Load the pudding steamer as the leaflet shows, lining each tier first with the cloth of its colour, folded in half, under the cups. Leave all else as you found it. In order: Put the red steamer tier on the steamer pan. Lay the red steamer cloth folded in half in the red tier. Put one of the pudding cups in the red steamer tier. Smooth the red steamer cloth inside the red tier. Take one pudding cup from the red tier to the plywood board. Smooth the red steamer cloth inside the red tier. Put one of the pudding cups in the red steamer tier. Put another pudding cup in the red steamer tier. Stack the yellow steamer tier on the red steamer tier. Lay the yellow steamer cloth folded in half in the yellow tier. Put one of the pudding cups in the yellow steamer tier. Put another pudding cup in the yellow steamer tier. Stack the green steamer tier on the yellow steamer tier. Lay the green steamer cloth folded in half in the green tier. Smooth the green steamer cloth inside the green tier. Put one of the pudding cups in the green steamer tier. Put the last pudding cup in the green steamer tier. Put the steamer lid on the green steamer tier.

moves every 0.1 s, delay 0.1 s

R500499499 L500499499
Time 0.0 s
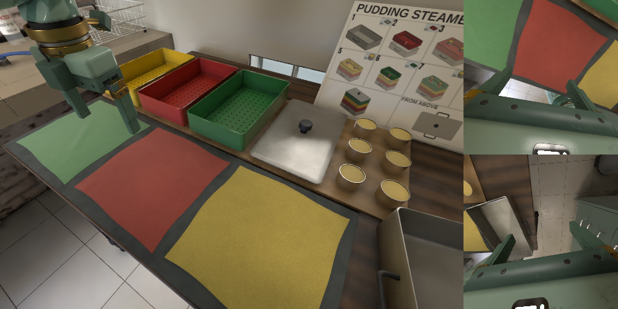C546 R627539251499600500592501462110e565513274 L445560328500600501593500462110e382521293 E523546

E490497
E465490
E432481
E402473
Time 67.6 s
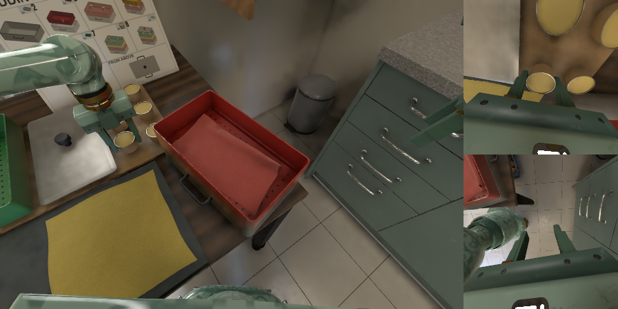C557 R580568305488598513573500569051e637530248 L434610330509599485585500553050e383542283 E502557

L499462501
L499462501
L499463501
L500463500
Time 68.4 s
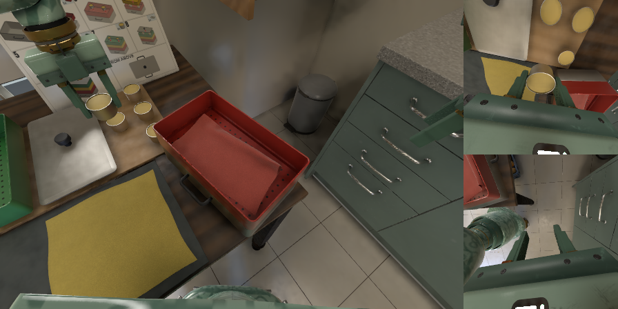C557 R580568305488598513573500569051e637530248 L435579330509599486585500553050e382527282 E502557

L528493489500503500500
L533497487500503500500
L534499486500503500500
L534500486499503500500
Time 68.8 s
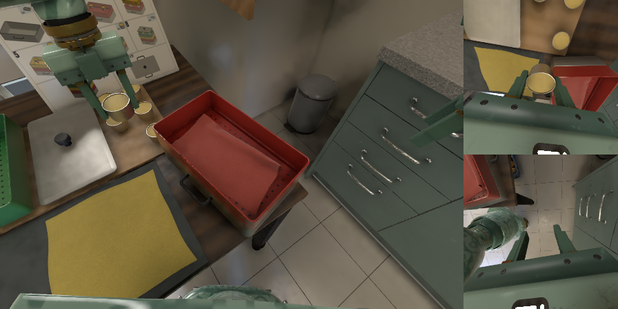C557 R580568305488598513573500569051e637530248 L448576326508599485587500549050e387524286 E502557

L534500486499504499500
L534499486500504499500
L533499486500503500500
L534499486500503500500
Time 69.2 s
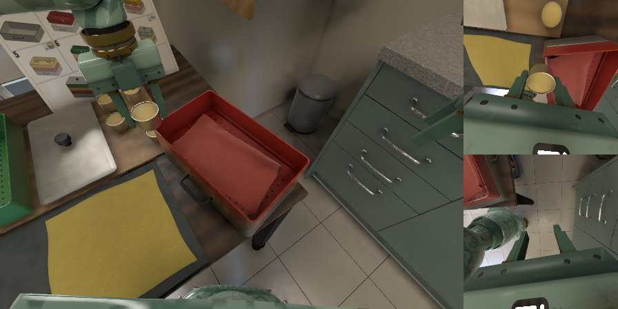C557 R580568305488598513573500569051e637530248 L463577319507598484590500544050e394522292 E502557

L534499487500503499500
L534499487500504499500
L534499486500504500500
L534499486501503500500
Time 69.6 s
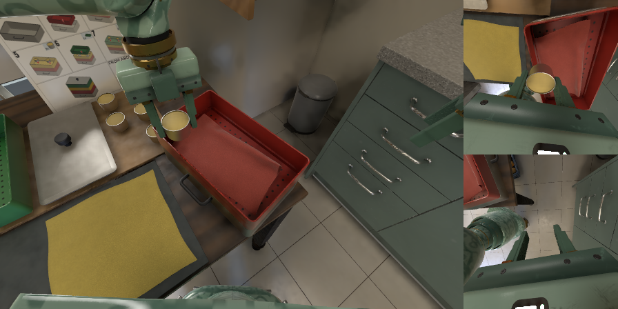C557 R580568305488598513573500569051e637530248 L479577313506598484592500539050e404520298 E502557

L534499486500503499500
L534499486500503499500
L534500487500503500500
L533500487500504500500e530500508
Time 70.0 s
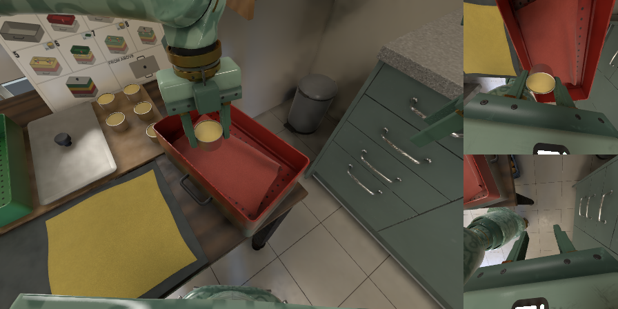C557 R580568305488598513573500569051e637530248 L494577307506598484594500534050e417518303 E502557

L530503488500503499500e528504507
L526508490500502499500e524507506
L517518493500502499500
L509526496
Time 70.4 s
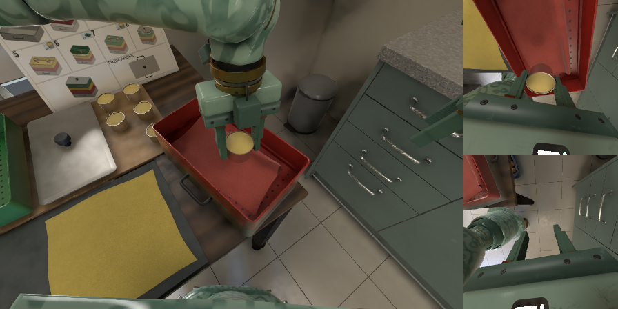C557 R580567304488598513573500569051e636530248 L507579303505598483595500530050e430518306 E502557

L503528498
L500527498
L500522499
L500515499
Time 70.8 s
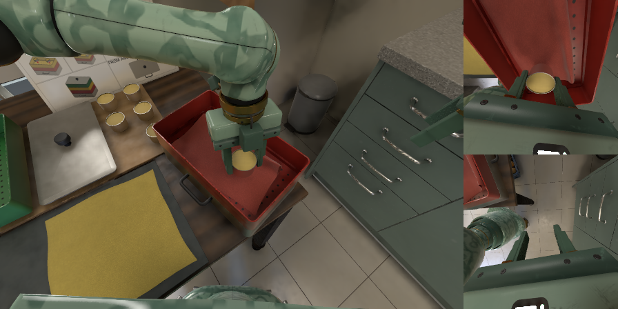C557 R580567304488598513573500569051e637530248 L508592302505598483596500530050e433526308 E502557

L499508500
hold
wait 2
L500500499
L500503499
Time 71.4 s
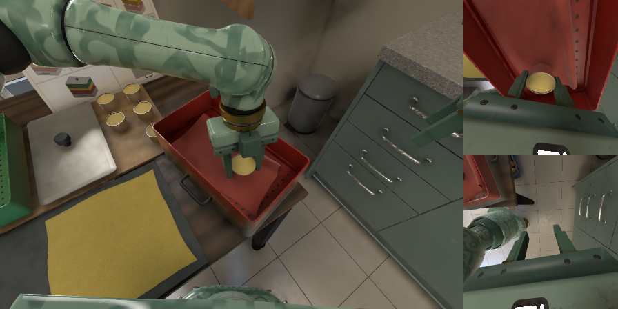C557 R580567304488598513573500569051e637530248 L508595302505598483596500530050e433529308 E502557

L500505499
L500506500
L500507500
L500506499
